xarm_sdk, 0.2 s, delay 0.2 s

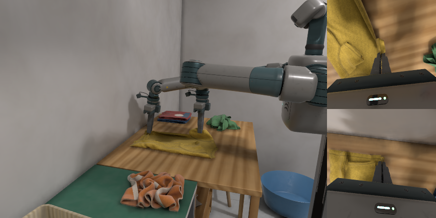R 799 -129 790, 13 -4 -99, -5 -100 3, 3. L 511 -154 815, 0 -3 -100, -15 -99 3, 4. Base. Camera 334 1135 1254, 28 -93 -24, -96 -29 1
right.set_servo_cartesian([799.0, -129.1, 790.1, 178.2, -7.5, -2.8])
right.set_gripper_position(17)
left.set_servo_cartesian([510.6, -154.3, 815.0, 178.5, -0.5, -8.8])
left.set_gripper_position(28)
base.move(0.0, 0.0, 0.0)

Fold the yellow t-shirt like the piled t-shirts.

right.set_servo_cartesian([800.0, -107.7, 798.3, 174.0, -8.8, -2.7])
right.set_gripper_position(0)
left.set_servo_cartesian([513.7, -95.8, 833.1, 174.2, 0.0, -3.1])
left.set_gripper_position(38)
